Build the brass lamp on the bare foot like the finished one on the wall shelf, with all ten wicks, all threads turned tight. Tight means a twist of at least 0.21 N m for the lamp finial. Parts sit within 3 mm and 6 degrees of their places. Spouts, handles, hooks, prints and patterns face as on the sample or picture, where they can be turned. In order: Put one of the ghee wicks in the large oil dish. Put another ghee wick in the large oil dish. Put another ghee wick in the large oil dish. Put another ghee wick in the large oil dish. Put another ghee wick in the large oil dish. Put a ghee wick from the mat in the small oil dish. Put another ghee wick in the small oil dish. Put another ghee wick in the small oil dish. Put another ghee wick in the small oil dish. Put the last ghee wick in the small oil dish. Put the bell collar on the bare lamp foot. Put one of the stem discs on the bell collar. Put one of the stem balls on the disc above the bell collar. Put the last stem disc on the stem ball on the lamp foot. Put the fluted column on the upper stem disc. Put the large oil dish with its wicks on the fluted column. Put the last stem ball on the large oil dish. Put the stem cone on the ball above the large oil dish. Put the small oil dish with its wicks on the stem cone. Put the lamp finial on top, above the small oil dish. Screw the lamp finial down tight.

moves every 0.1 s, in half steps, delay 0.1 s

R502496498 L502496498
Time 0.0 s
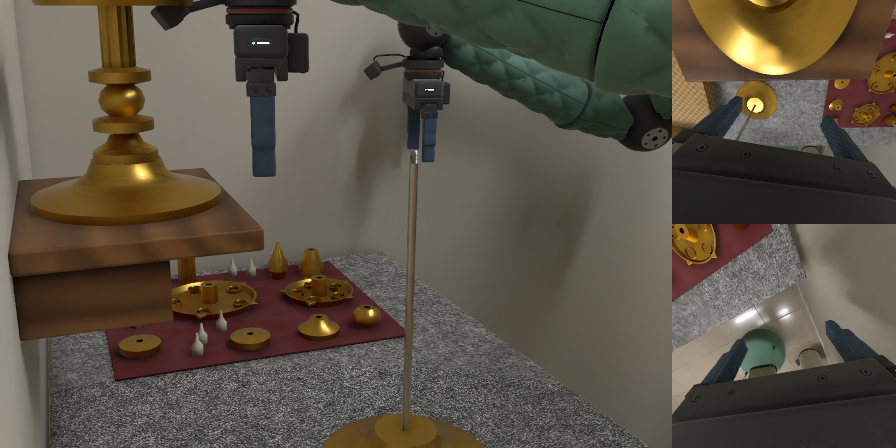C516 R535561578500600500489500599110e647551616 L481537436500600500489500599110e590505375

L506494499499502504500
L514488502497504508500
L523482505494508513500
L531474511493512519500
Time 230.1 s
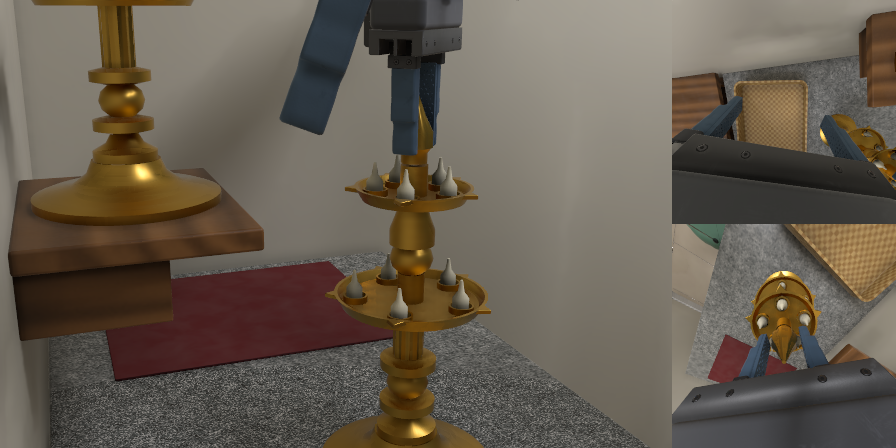C516 R517530419500600500468500405042e537466544 L495514352467593487498513599110e603503280

R502498499500390500500
R502496499500390500500
R504496499500390500500
R502496500500400500500
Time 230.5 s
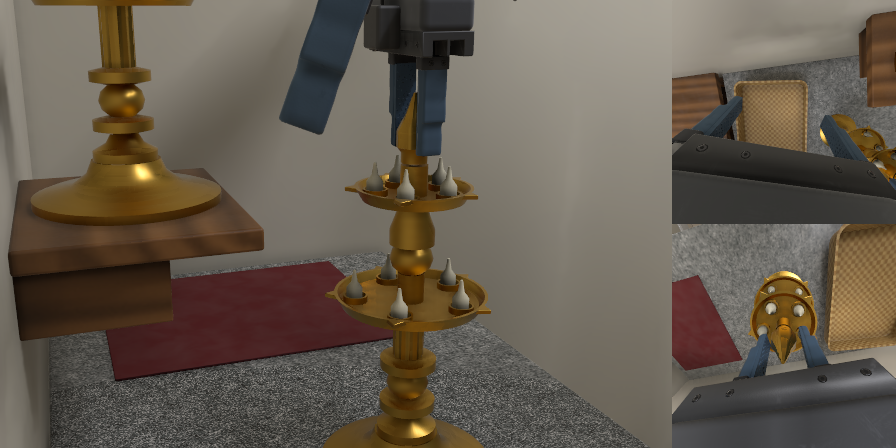C516 R517530419500600500544500410042e535461543 L495514352467593487498513599110e603503280

R502498500500414500500e492484492
R502498500500446500500
hold
hold
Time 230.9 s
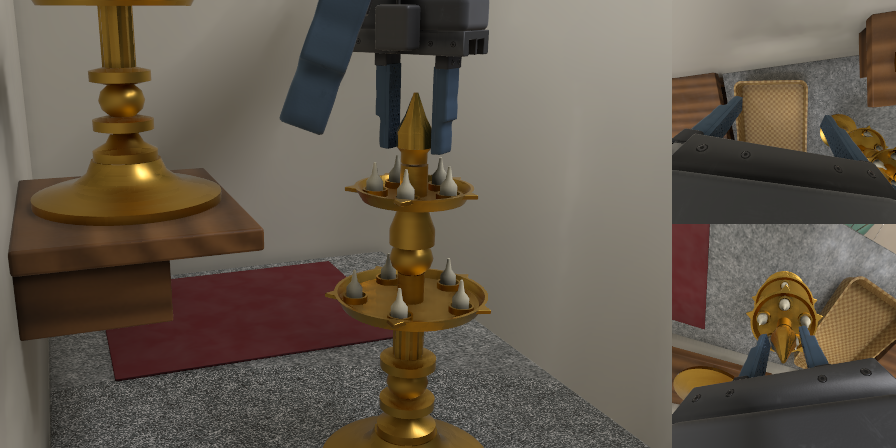C516 R517530419500600500582500443042e534457543 L495514352467593487498513599110e603504280

hold
hold
hold
R503498503
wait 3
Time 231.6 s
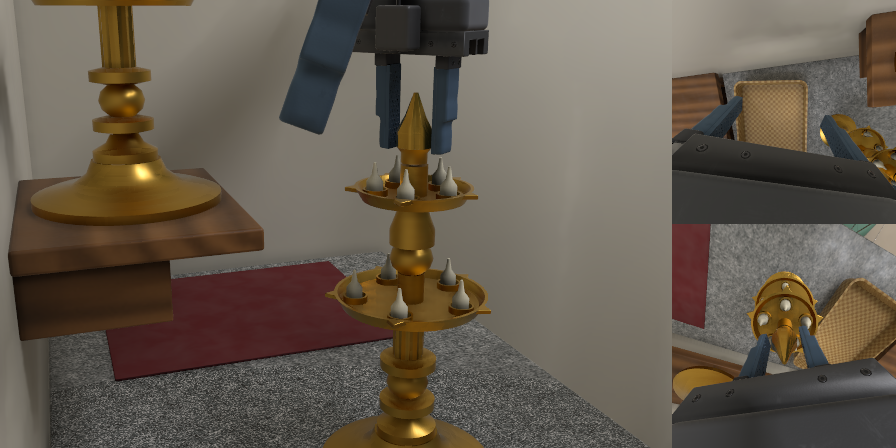C516 R517530420500600500582500443042e534457543 L495514352467593487498513599110e603504280

R502496499500500500460
R502496499500500500460
R502498500500500500460
R504498501500500500468
hold
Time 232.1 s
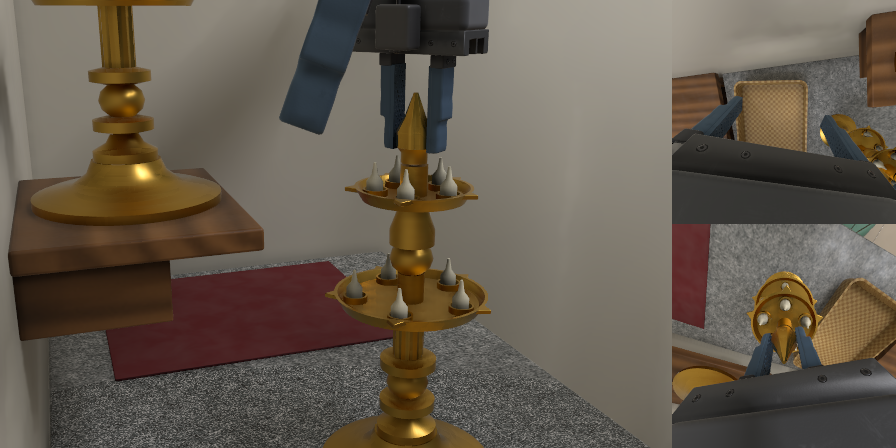C516 R517530419500600500582500443032e534457543 L495514352467593487498513599110e603504280

hold
R504498501500516500500
R504498501500548500500
R504498501500578500500
R504498501500598502500
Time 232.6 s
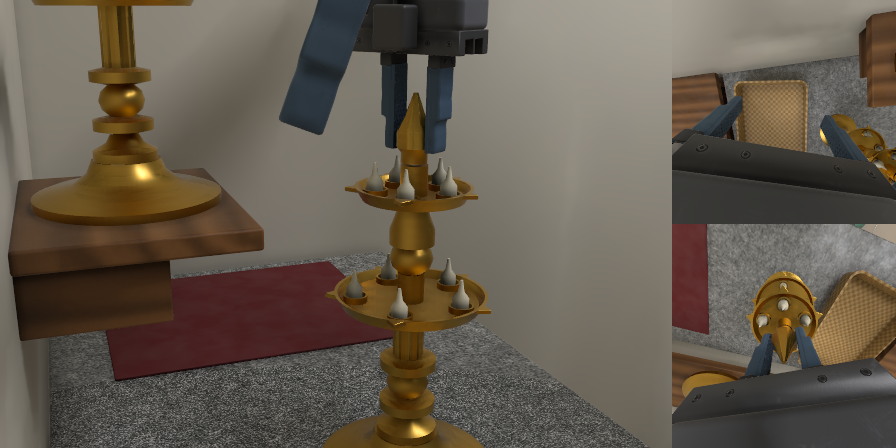C516 R517530419500600500573500431032e534458543 L495514352467593487498513599110e603504280

R502498500500608502500e502522492
R502498500500610500500
R502498500500610500500
R502498500500612500500
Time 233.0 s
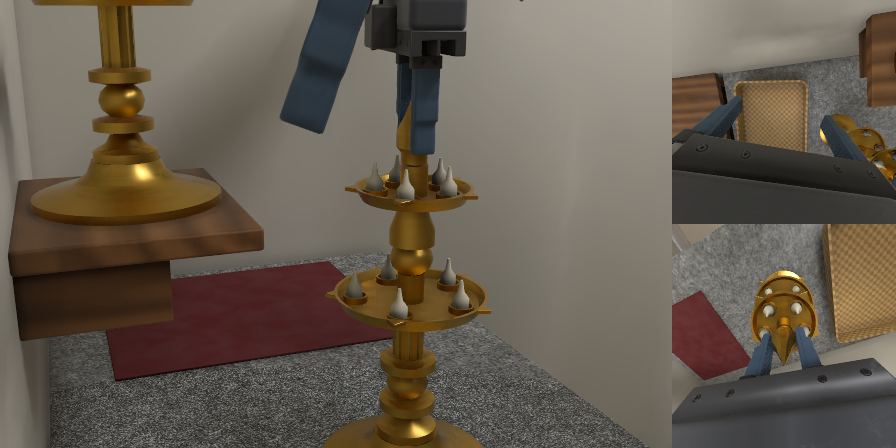C516 R517530419500600500509500400032e536462544 L495514352467593487498513599110e603503280

R501498502500610500500e504526493
R503498503500612500500
R503498503500610500500
R503498503500610500500e504526493
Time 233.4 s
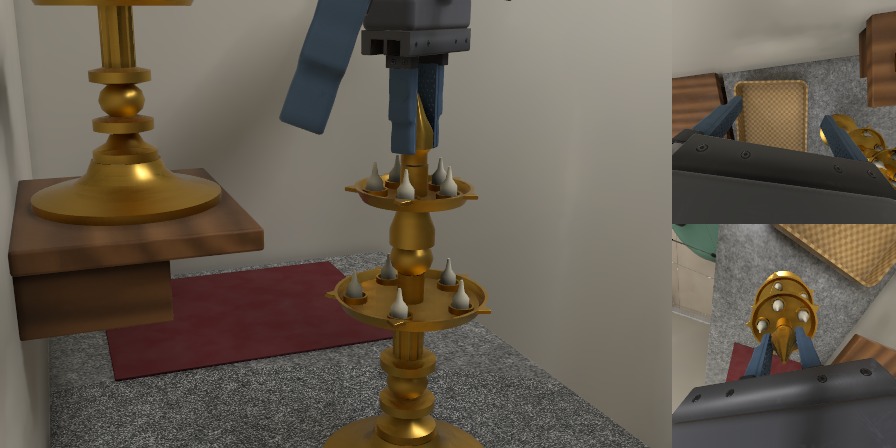C516 R517530419500600500436500424032e537468544 L495514352467593487498513599110e603503280

R503498503500610500500
R503498503500610500500
R503498503500608500500
R503498503500610500500e506528493
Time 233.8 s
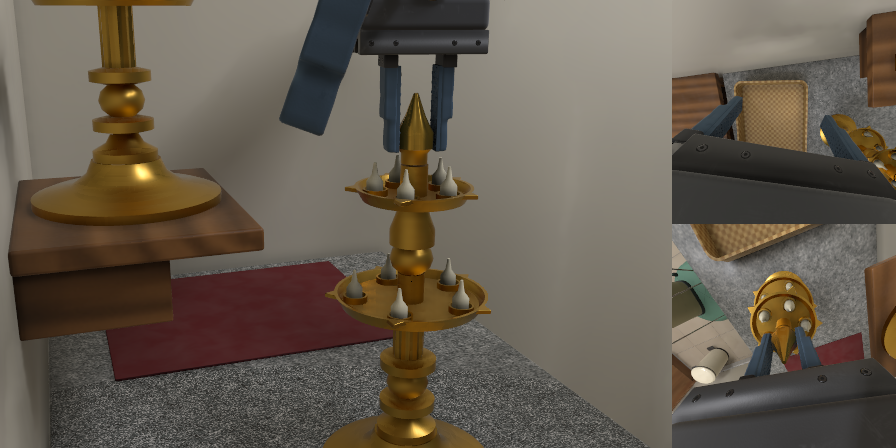C516 R517530419500600500400500492032e539473544 L495515352467593487498513599110e603503280

R503498503500610500500
R505498503500610500500
R505498503500612500500
R505498503500612498500e507532487
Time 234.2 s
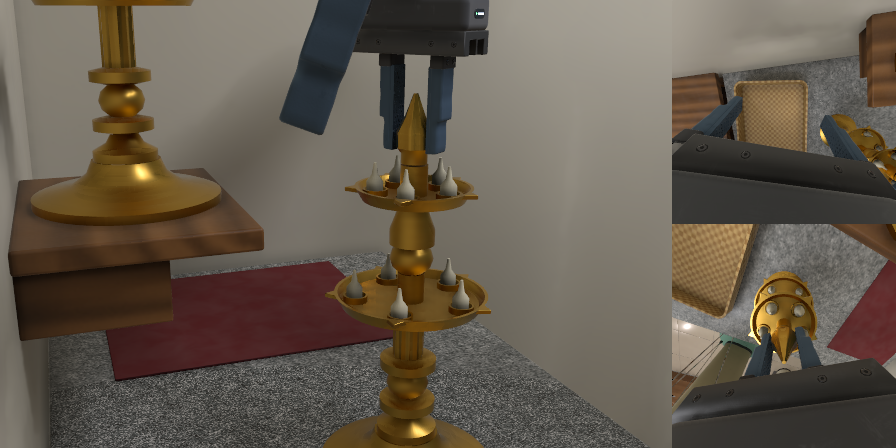C516 R516530419500600500423500564032e541479544 L495514352467593487498513599110e603503280

R505498503500612498500
R505498503500608498500
R506498501500608500500
R506498501500610500500e510534486
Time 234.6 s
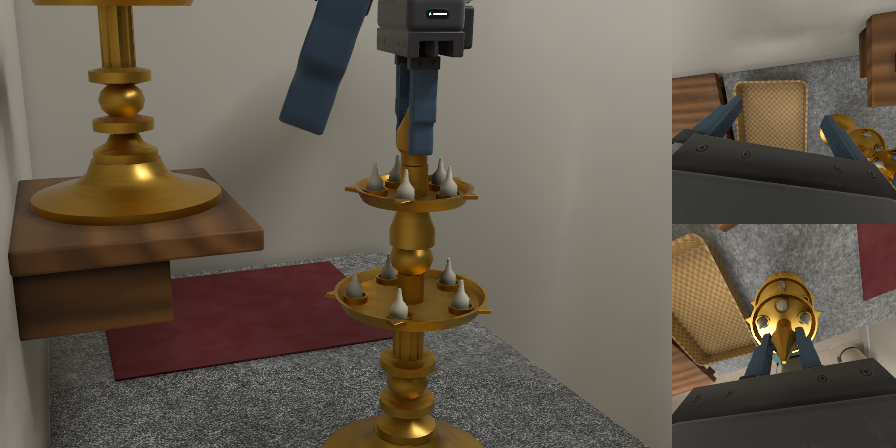C516 R516530419500600500492500600032e543485543 L495514352467593487498513599110e603503280

R506498501500608500500
R506498501498610500500
R506498501498606500500e512538485
R506498501500596500500
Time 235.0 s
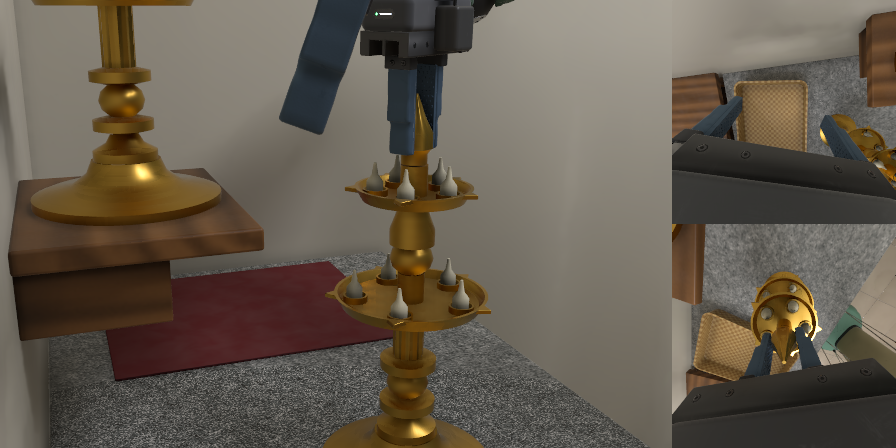C516 R516530419500600500565500576032e546492541 L495514352467593487498513599110e603503280

R504498501500572500500
R504498501500536500500
hold
hold
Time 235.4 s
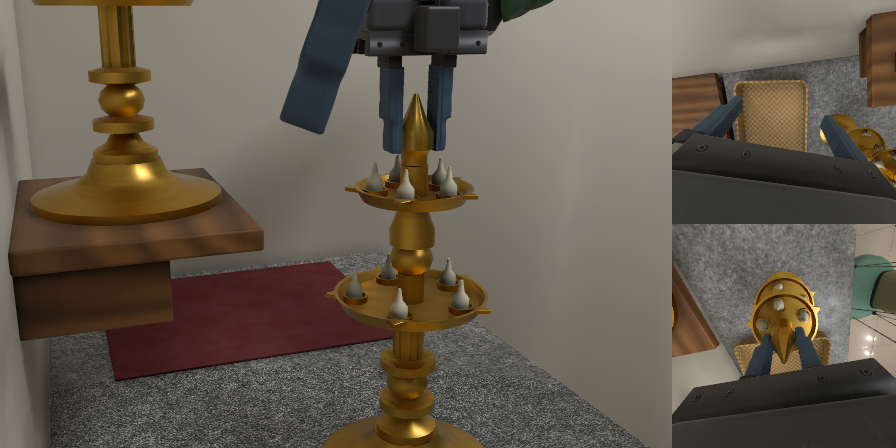C516 R516530419500600500594500535032e548497540 L495514352467593487498513599110e603503280

R502498500500500500500
hold
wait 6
R502498500500500500510
hold
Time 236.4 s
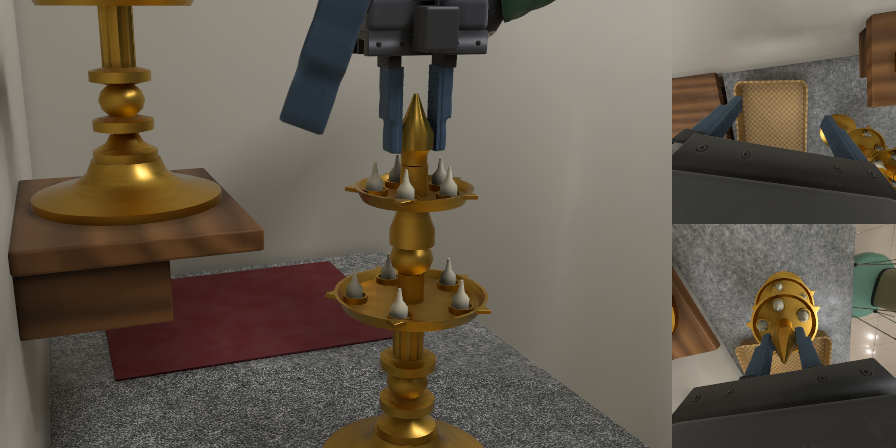C516 R516530419500600500594500534032e548497539 L495514352467593487498513599110e603504280

hold
hold
hold
R504496501500478500500
R504496501500446500500
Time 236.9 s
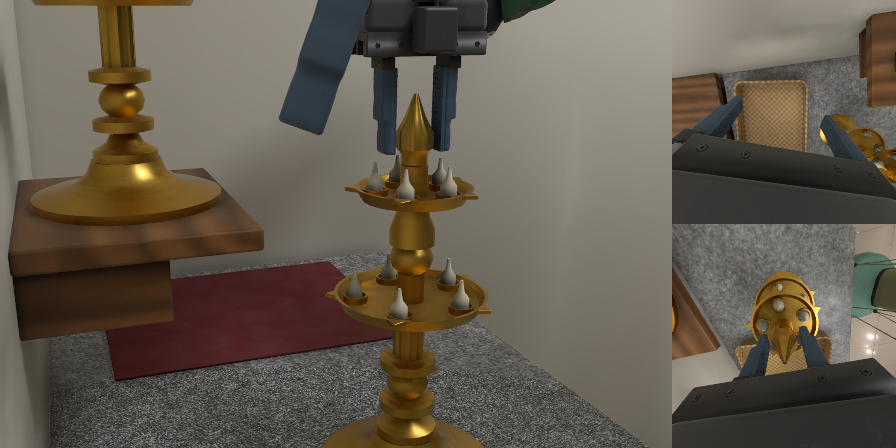C516 R516530419500600500594500534042e548497539 L495514352467593487498513599110e603504280

R504496499498418500500
R504498499500400500500
R504498501500394500500e481462501
R502498500500392500500
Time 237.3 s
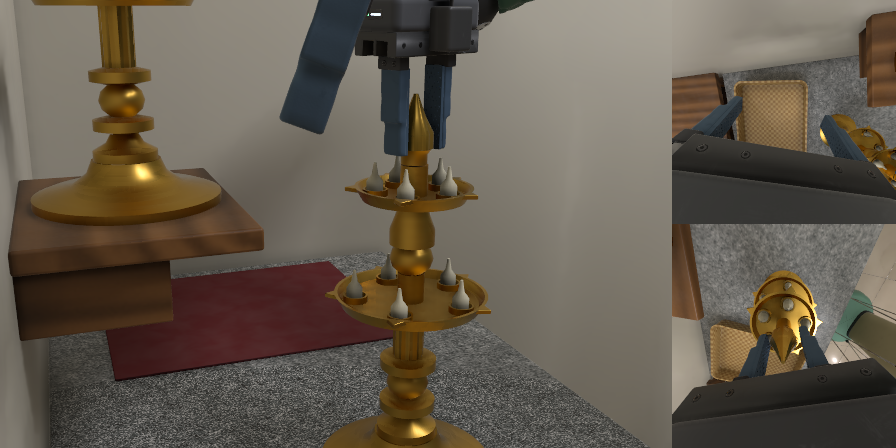C516 R517530419500600500564500577042e546493541 L495514352467593487498513599110e603504280

R502496500500390500500
R504498501500392500500
R502496500500390500500e484468498
R502496500500388500500
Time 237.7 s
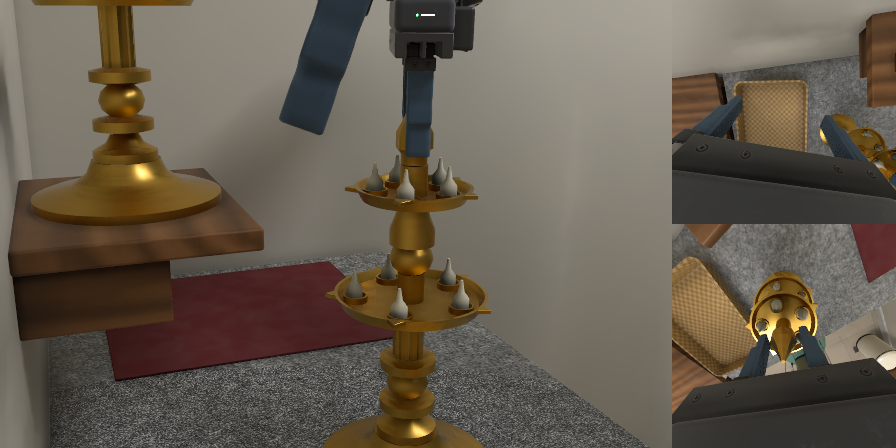C516 R517530419500600500493500600042e543486543 L495514352467593487498513599110e603503280

R502496500500390500500
R502498500500392500500
R504498501500392500500e487472495
R502496500500390500500
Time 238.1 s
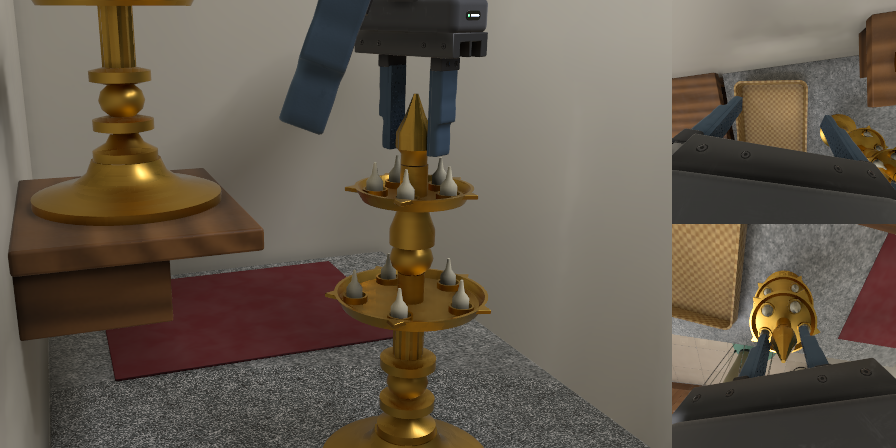C516 R517530420500600500424500565042e541479544 L495514352467593487498513599110e603504280

R502496500500390500500
R502496499500390500500
R502496499500392500500e486474490
R504498499500390500500
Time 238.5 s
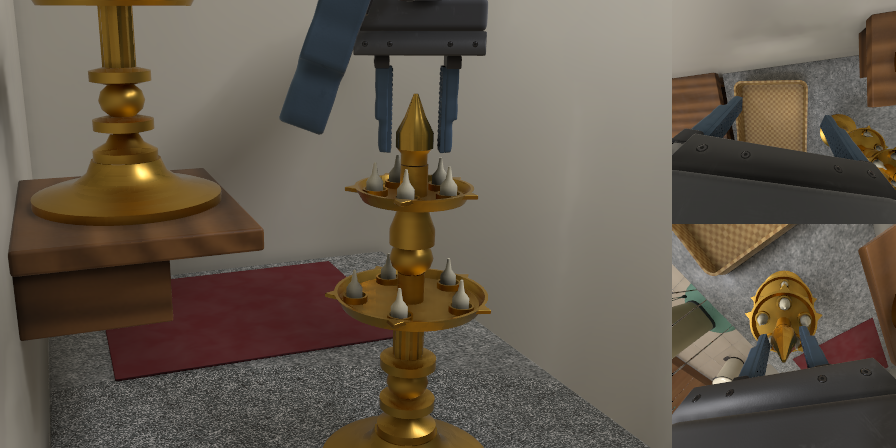C516 R517530420500600500400500492042e539473544 L495514352467593487498513599110e603504280

R502498500500392500500
R502496500500392500500
R502496500500392500500e490476491
R504496499500390500500
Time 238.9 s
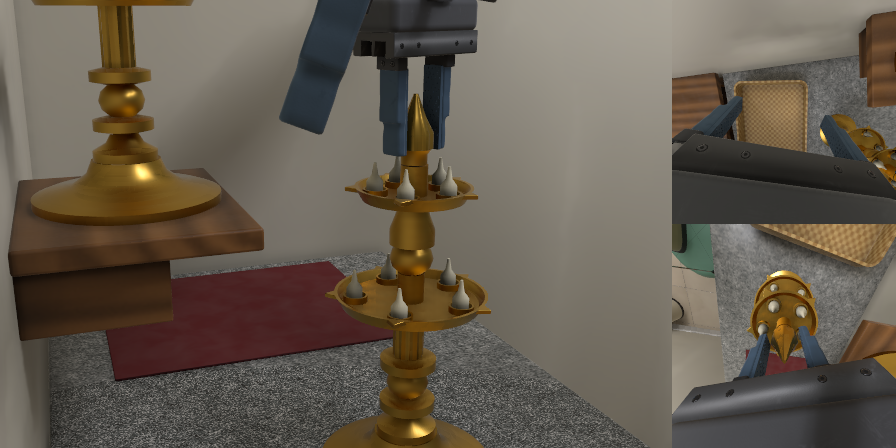C516 R517530420500600500435500424042e537468544 L495514352467593487498513599110e603504280

R504496499500392500500
R504498499500390500500
R500496500500390502500e490478491
R502498500500390500500
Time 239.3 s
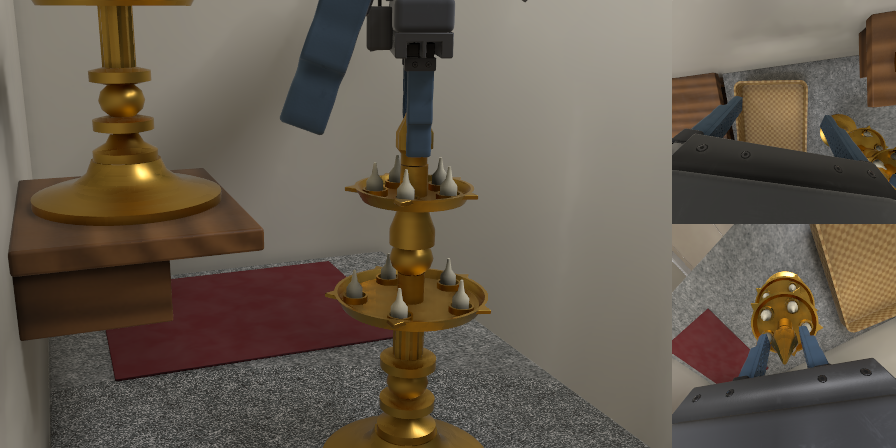C516 R517530419500600500508500400042e536463544 L495514352467593487498513599110e603503280

R502498500500398500500
R502498499498404500500
R502496500498432500500
R504496501500468500500
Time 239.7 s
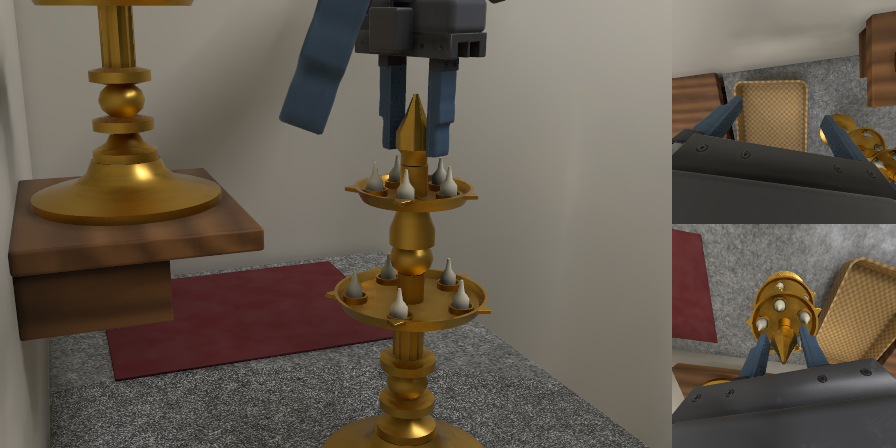C516 R517530419500600500573500432042e535459543 L495514352467593487498513599110e603504280

hold
hold
R502496500500500500460
R502498500500500500460
